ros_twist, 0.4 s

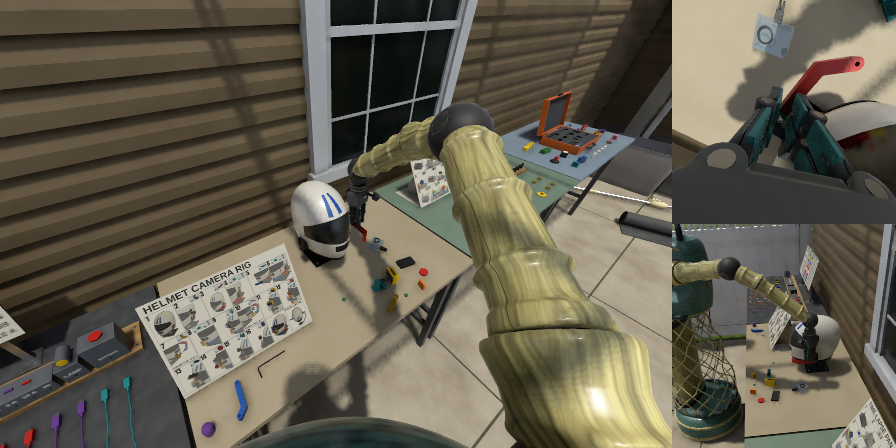R 947 -328 986, 0 -1 -100, -66 76 -1, 16. Base. Head -15 40. Camera 131 -21 1684, 74 -20 -64, -26 -97 0

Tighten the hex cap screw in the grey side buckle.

twist: {linear: {x: 0.027, y: -0.012, z: 0.001}, angular: {x: 0.01, y: 0.01, z: 1.98}}
gripper: {position: 0.016}
cmd_vel: {linear: {x: 0.000, y: 0.000}, angular: {z: 0.000}}
head: {pan: 0.00, tilt: 0.00}
